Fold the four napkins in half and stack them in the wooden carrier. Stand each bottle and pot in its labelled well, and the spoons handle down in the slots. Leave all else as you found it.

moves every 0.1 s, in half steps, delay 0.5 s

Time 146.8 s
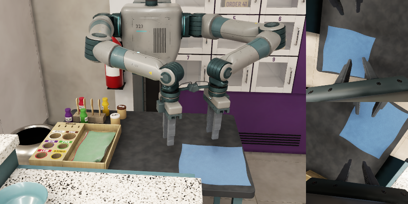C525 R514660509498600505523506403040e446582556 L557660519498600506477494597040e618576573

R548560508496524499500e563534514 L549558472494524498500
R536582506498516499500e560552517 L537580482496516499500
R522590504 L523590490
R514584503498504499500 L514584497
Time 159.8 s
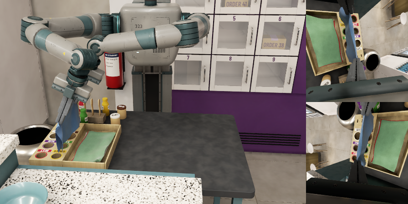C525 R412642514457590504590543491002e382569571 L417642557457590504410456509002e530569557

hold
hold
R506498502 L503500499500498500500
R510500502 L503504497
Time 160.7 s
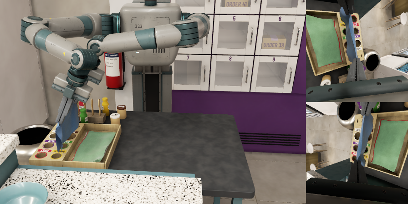C525 R412642514457590504590543491002e382569571 L417642557457590504410457509002e530569557

R528530500500500506500 L528530500500500506500
R528530500502500507500 L530530501502500507500
R528530500502500507500 L530530501502500507500e537522493
R529528498499498508500e542516480 L530528501501500509500e538526491
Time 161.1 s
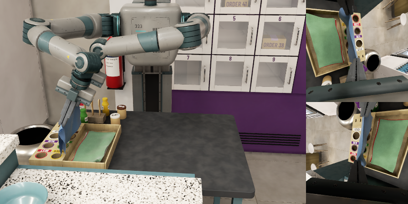C525 R415645513455589504589545491002e385570570 L419645557455589504411455508002e533571557

R530526499499498508500 L530528499501500509500
R530524501499500508500 L530526501501500509500
R530526501501500509500 L530526501501500509500
R530524501501500509500 L530524501501500509500
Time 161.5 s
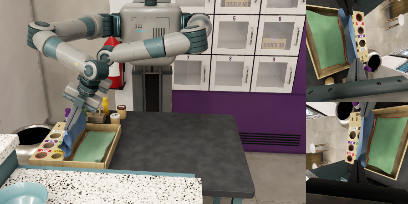C525 R419651513452587505587548491002e390573567 L423651556452588504413452508002e539575555

R530524499501500509500 L530524499501500509500
R530522499501500509500 L530522499501500509500
R532522500501500509500e553508484 L532524500501500509500
R532520500499500508500e559502482 L532522500
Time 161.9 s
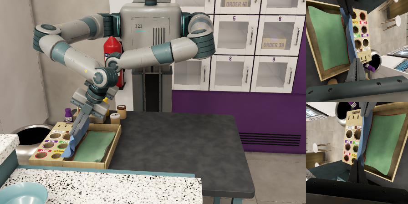C525 R424655513448585505585552492002e396575564 L428656556448585505415447508002e545579554

R533520498499500508500e560502483 L534522500499500508500
R534520500500500506500e555512485 L534520500501500509500
R534522500502500507500e554522487 L534522500501500509500
R534522500502500507500e554526489 L535524499502500507500
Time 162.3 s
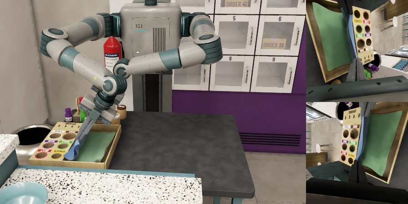C525 R429660512444582506582557492002e403579561 L433660555443582505418443508002e553584553

R535520499501500509500 L533522498502500507500
R535520499499500508500 L535520499500500506500
R535520499499498508500 L534520500499500508500
R535520499500498506500 L536520501499500508500
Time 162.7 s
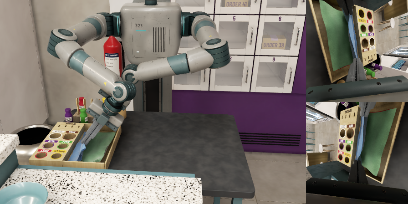C525 R434664512440580506579560492002e412579559 L438664555440580506421439508002e560588553

R534520500500498506500 L536522501502500507500
R532518500500500506500 L532518500502500507500
R528516500500500506500 L528516500e531516508
R519510501 L519512501500500504500e521510506
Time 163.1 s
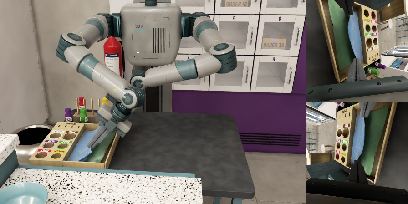C525 R440668511436577506576564492002e420583557 L444668554437577506423436507002e567593554

R514506501 L513506501e516506504
L508502501
hold
hold
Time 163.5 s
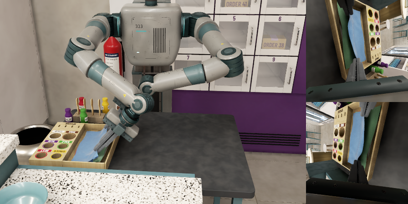C525 R445671510433574506574567493002e428587556 L449671554433574506426433507002e575598556

L499498502
hold
hold
hold
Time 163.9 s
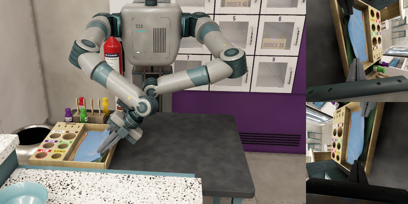C525 R448673510432573506573568493002e432589556 L452673553432573506427432507002e578599557

hold
R497500503 L496500505
hold
hold
R499498502502500501500
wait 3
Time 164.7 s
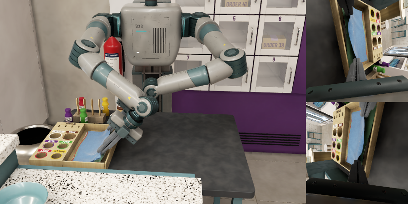C525 R448673510432574506573568493002e432589556 L451673553432573506427432507002e578599557

hold
R494494504499500502510 L497492503500500500510
R492490505497502501519 L492488503498500499519
R490486505 L490486503
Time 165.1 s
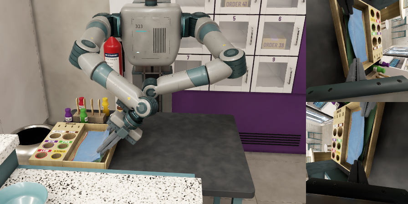C525 R447673510432573506573568493002e432589556 L451673554432573506427432507002e578599557

R490486505500500500507 L490486503499500502507
R492486503500500500500 L495486502
R497484503 L499484502500500500500
R506480502 L508480501
R514476501 L521472502
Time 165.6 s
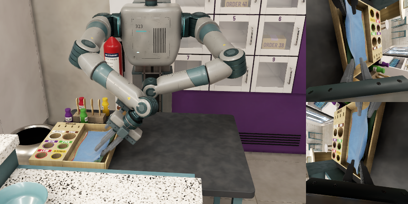C525 R447672510432573506573568493021e432589556 L451672554432573506427432507021e578599556

R528466500 L540456501
R539454500501500498503e537470497 L558444499500502496503
R543448504500502494500 L574440497498502489500
R542448508499504487503 L584442498498504482503
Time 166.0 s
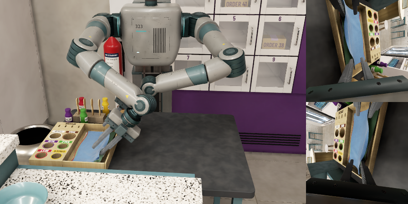C525 R446670511432573506573568493028e430587556 L450670554432573506427432507028e577598556

R531456514497508480500e486452503 L589450498499504476500e544428508
R520466521497510475503e469448503 L589456496498504473500e537424514
R512472524496512473500e455452506 L588460495496504471500
R509478527496514473503 L589460496496504471505
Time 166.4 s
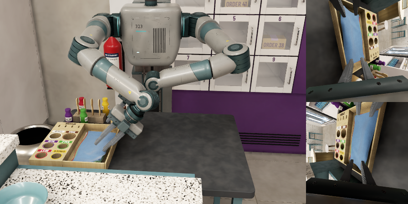C525 R449666510432573506573568493031e433584556 L455664553433574506427432507030e583593557

R507482531496516473500 L591460497497506469500
R506486534496516473503 L592462495497506469500
R504490540495518474500 L594464496496508471500
R501494541496520477500 L597468495496510473500
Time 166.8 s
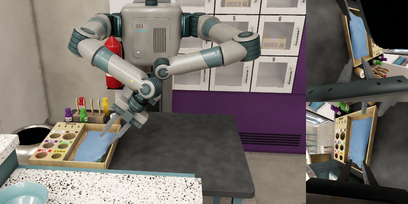C525 R455658512440579508579561489037e432576556 L470656552442581506420441509033e591581559

R500498545495522481500 L598472497495512474500
R499502547496522483505 L600476496497514475500e530460522
R498504551496522483500 L600480496496516477500e534466524
R496506550495524485500 L601482494496518477500
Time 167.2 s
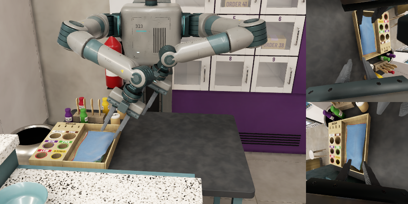C525 R457655516454588509586547481043e421571557 L485649551456590506411456513038e596569561

R494506549493524484500 L600482496493518478500
R496506548493524484504e445502519 L601484494493518478500
R496506548493524484500 L601482494493518478500
R496506550492524486503 L600484496493518478500
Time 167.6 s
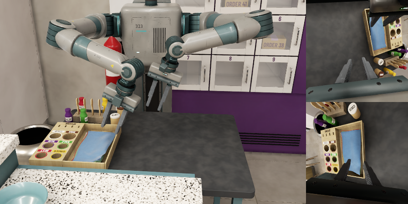C525 R457655523466593511588536469048e410570560 L501644550470595505407470520038e602562565

R494504549492522486500 L597484495493518480500
R495504547492522486500 L589486496493516480500e532480528
R495506547492522486500 L572488496493512484500
R495506547491524486504 L552490499496508488500
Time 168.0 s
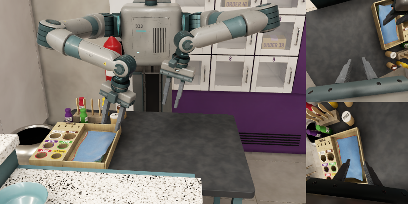C525 R456656531476596511586527456052e400570563 L518642548483598505406482530038e609557570

R495506547490524487500 L530494499
R495504545490524487500
R496504543492522488500 L502496501498502499500
R496504539492520488503 L499498502
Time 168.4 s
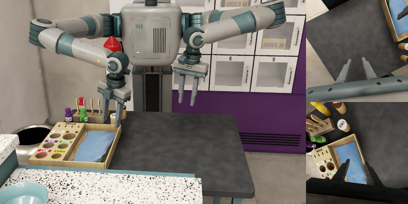C525 R456657539485598509581517444055e390571567 L535639547495600502409494540038e616555575

R496504533493516491500
R497502525494512493500e480502514
hold
R499500508
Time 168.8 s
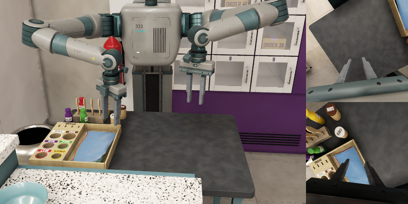C525 R455659546493600505573508433059e381572572 L542638546500600500410500544038e619553578

hold
hold
hold
B499500500
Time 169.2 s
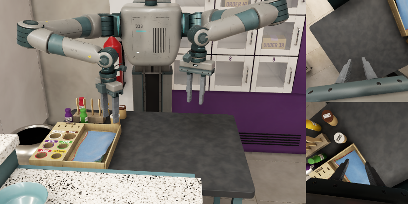C525 R454659552499600500566501425062e375573576 L542638546500600499410500544038e619553578

B491500500
B476500500
B460500500
B450500500
B448500500
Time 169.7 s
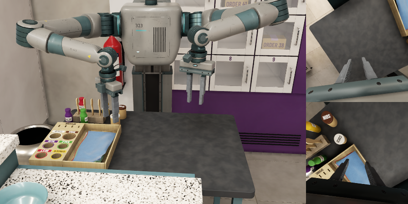C525 R454660553500600500565500424062e375573576 L542638546500600500410500544038e619552578

B453500500
B466500500
B483500500
hold
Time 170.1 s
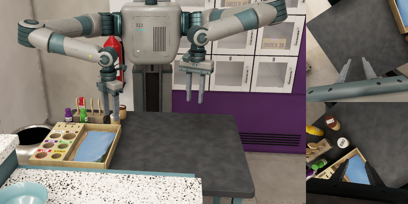C525 R454660561500600501565500424062e375573585 L542639554500600500410500544038e619552587

R500502494
hold
hold
hold
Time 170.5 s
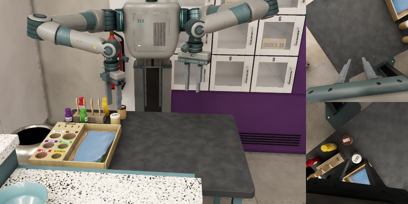C525 R455659583500600499565499424062e375573605 L542637577500600499410500544038e620552607

hold
hold
hold
hold
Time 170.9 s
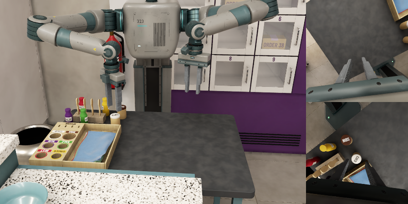C525 R455660581500600500565500424062e375573605 L542639575500600500410500544038e619553607

hold
hold
R501506503
R501520503500500500497
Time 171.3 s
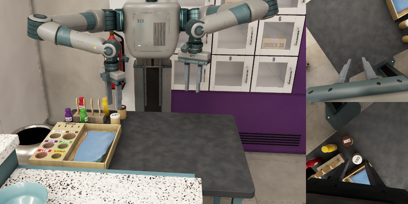C525 R455659583500600500565500424062e375573606 L542638576500600499410500544038e620552608

R501538503
R499550502
R499558502
R499560502
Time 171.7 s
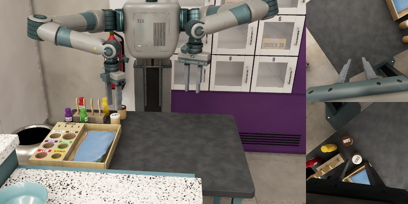C525 R455660582500600500565500424062e375573606 L542638576500600500410500544038e620552608

R501552503
R501538503498500499497
R500522504
hold
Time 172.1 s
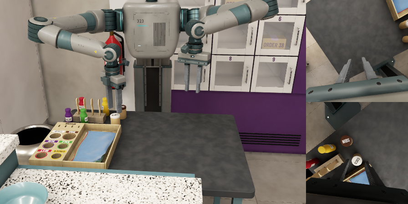C525 R455665582500600500565500424059e376576605 L542638576500600499410500544038e620552608

R499502502500500500500
R499498502500500500497
hold
R501498503500500500497
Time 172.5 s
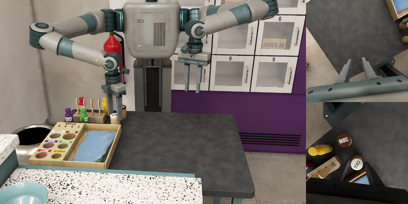C525 R455674582500600500565500424056e377582604 L542638576500600499410500544038e620552608

hold
R501498503500500500497
hold
R499498502500500500497
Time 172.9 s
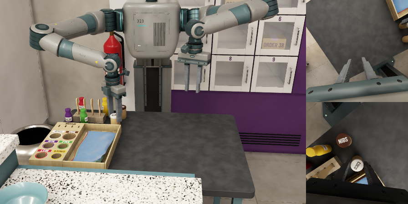C525 R455675582500600500565500424053e376583604 L542638576500600499410500544038e620552608

hold
R499498502500500500497
hold
hold
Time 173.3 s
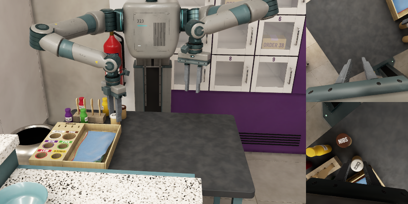C525 R455675583500600500565500424047e377583604 L542638576500600499410500544038e620552608

hold
R499488502500500500497
R499476502
R499458502
R498440499e499460502
R490424494
R475418486
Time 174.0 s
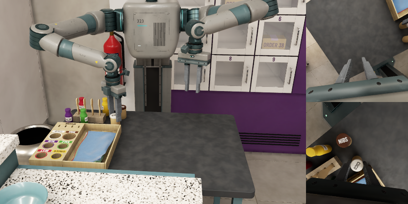C525 R455675583500600500565500424044e376583604 L542638576500600499410500544038e620552608

R453434471
R431456458
R417480448
R412492444
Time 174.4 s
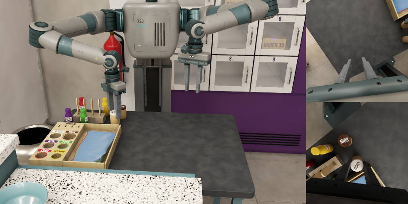C525 R455670582500600500565500424044e376580605 L542638576500600500410500544038e620552608

R410496446
R410498446e467500530
R410498444
R410498444
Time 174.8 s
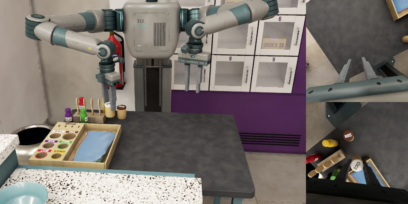C525 R448659578500600500565500424044e371573609 L542638576500600499410500544038e620552608

R410498444
R410498444
R410498444
R410496444e497502503
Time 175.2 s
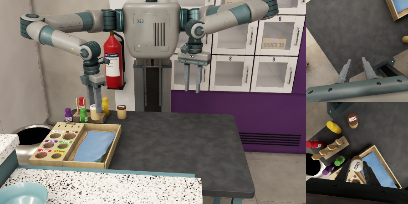C525 R434658569501600500565500424044e364573615 L542638576500600499410500544038e620552608

R412496444
R416500446
R428512455
R443526465
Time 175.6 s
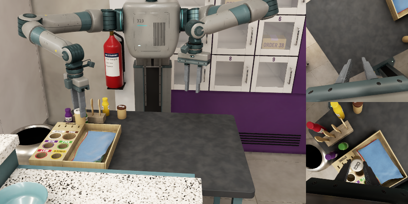C525 R418658559501600501565500424044e360574619 L542638576500600499410500544038e620552607

R466532478
R485530490
R496518499
hold
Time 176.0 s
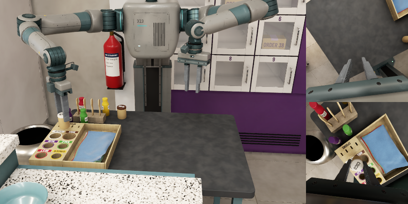C525 R403658549501600501565500424044e359575620 L542638576500600499410500544038e620552608

R501500503
hold
hold
hold
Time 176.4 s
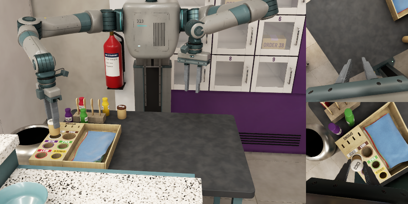C525 R396663544501600501565500424044e359578620 L542638576500600499410500544038e620552608

hold
R504498501
hold
hold
hold
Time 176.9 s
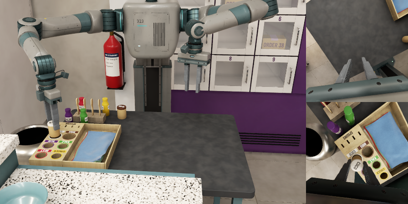C525 R396664544500600500565500424044e359578620 L542638576500600499410500544038e620552608

hold
R502498505
R502498507
R502500507
R500502504
R501504503
hold
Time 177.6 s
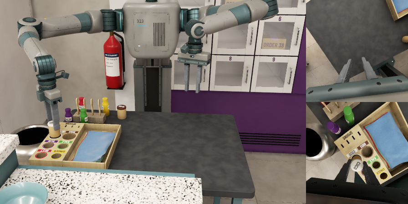C525 R396664544500600500565500424044e359578620 L542638576500600499410500544038e620552608

R501502503
R501502503
R501506503
R501510503
